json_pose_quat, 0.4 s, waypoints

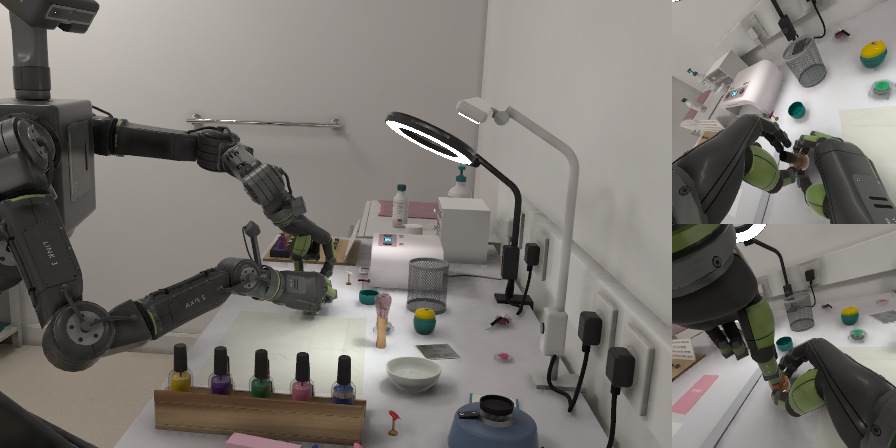R 555 -48 20, 25 78 -57, 97 -21 14, 23, tips 14 28 124, 24 67 126, 6 65 125, -10 43 56, -22 42 51. L 554 -41 59, 0 0 -100, -90 -44 0, 29, tips 15 -25 124, 24 -69 125, 6 -69 125, -10 -40 66, -22 -39 59. Base. Camera 419 -1368 455, 13 97 -21, 99 -13 3
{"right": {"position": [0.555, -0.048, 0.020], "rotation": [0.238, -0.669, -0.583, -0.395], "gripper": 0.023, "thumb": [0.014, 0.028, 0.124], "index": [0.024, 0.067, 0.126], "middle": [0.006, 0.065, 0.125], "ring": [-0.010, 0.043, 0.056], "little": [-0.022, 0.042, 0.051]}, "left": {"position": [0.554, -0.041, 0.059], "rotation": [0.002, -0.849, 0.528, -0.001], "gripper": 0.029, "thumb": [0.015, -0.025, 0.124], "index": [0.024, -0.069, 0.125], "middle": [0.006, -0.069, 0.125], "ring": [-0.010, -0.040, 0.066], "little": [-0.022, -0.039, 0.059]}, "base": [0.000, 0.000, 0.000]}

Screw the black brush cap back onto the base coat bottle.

{"right": {"position": [0.555, -0.049, 0.018], "rotation": [0.237, -0.670, -0.583, -0.394], "gripper": 0.009, "thumb": [0.014, 0.057, 0.113], "index": [0.021, 0.048, 0.119], "middle": [0.006, 0.053, 0.120], "little": [-0.021, 0.041, 0.052]}, "left": {"position": [0.554, -0.042, 0.058], "rotation": [0.004, -0.945, 0.326, 0.003], "thumb": [0.015, -0.024, 0.124], "ring": [-0.010, -0.041, 0.066], "little": [-0.021, -0.039, 0.059]}}
